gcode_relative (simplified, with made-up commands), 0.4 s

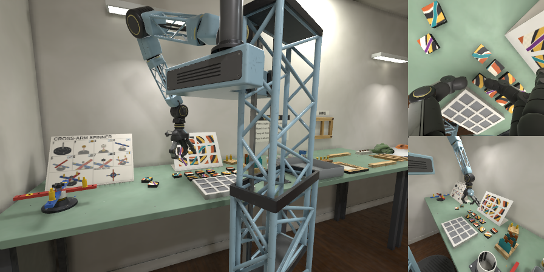R 549 -90 126, 0 0 -100, 31 -95 0, 33, tips 0 -29 158, 30 124 157, 0 27 160, -30 124 157. Base. Camera -340 553 392, 72 -68 -12, -69 -73 0

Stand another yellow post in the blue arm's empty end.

G91 G1 X-9.4 Y-120.7 Z-0.3 A-0.3 B0.2 C-14.2 S32.4
